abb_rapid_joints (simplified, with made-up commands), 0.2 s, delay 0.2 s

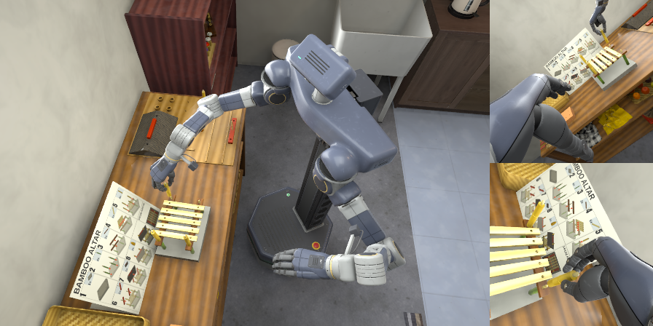R joints 24 66 -59 86 40 -83 29, 597 -79 245, 3 -1 -100, 96 27 3, 9, tips 15 35 125, 23 60 125, 6 60 125, -10 42 60, -22 40 54. L joints 100 70 -38 101 113 -104 -31, 313 410 395, 19 -15 -97, -77 60 -24, 96, tips 15 12 123, 21 -106 124, 4 -106 125, -13 -107 122, -28 -104 102. Torso joints 623. Base. Camera 550 594 1374, -20 -49 -85, -92 38 0
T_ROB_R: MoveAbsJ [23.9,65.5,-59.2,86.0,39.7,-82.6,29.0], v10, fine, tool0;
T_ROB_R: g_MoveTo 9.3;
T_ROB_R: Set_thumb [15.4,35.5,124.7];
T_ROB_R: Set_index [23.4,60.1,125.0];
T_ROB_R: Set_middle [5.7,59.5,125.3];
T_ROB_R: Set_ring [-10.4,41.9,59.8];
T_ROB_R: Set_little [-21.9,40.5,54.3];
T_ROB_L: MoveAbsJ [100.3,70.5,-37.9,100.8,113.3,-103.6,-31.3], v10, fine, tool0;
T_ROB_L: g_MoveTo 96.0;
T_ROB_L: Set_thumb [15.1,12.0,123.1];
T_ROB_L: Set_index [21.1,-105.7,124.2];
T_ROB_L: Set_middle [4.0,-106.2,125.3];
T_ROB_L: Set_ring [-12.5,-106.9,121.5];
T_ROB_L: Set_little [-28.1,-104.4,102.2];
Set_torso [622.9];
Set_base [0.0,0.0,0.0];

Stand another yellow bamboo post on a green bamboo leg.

T_ROB_R: MoveAbsJ [23.9,65.2,-59.4,86.1,39.4,-82.1,28.9], v10, fine, tool0;
T_ROB_R: g_MoveTo 0.0;
T_ROB_R: Set_thumb [14.4,39.5,122.7];
T_ROB_R: Set_index [22.9,57.8,124.3];
T_ROB_R: Set_middle [5.6,56.6,124.2];
T_ROB_R: Set_ring [-10.6,41.9,59.8];
T_ROB_R: Set_little [-21.4,40.4,54.1];
T_ROB_L: MoveAbsJ [100.3,70.4,-37.9,100.8,113.3,-103.6,-31.3], v10, fine, tool0;
